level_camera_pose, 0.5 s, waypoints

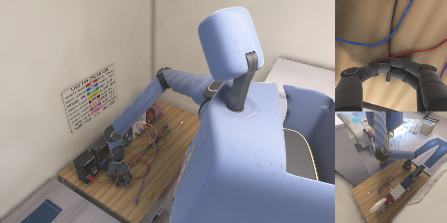R -229 1232 889, -2 100 -2, 97 1 -22, 1, tips 0 -15 159, 15 6 159, -15 11 160. Base. Camera 1234, 3 61 79, 100 -4 0
R443808472498600498597501478001t500500500i500500500m500500500 B500500500

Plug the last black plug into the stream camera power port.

R443807472498600498597501478000t500503498i500498499m500497499
